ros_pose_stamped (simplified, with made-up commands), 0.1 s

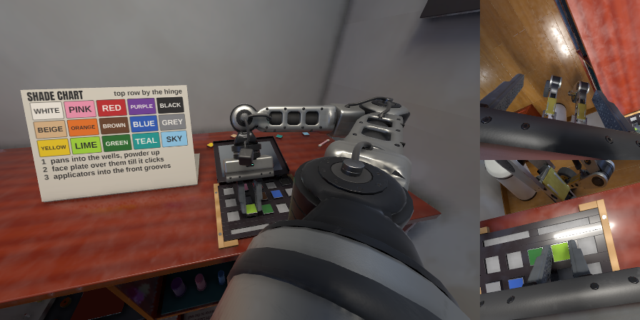R 189 -316 35, -30 35 -89, 76 66 0, 27. L 442 147 253, 0 0 -100, 0 -100 0, 110. Base. Head -60 34. Camera 84 -77 351, 41 -72 -57, -87 -50 0
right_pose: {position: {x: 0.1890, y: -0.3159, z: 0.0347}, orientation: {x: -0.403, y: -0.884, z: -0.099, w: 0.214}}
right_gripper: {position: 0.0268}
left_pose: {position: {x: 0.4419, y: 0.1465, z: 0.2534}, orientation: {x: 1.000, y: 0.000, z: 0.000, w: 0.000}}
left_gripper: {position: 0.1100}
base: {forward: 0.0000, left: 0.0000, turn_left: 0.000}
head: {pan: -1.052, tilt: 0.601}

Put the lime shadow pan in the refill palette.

right_pose: {position: {x: 0.1892, y: -0.3166, z: 0.0316}, orientation: {x: -0.405, y: -0.884, z: -0.100, w: 0.214}}
right_gripper: {position: 0.0000}
left_pose: {position: {x: 0.4420, y: 0.1466, z: 0.2533}, orientation: {x: 1.000, y: 0.000, z: 0.000, w: 0.000}}
head: {pan: -1.050, tilt: 0.600}
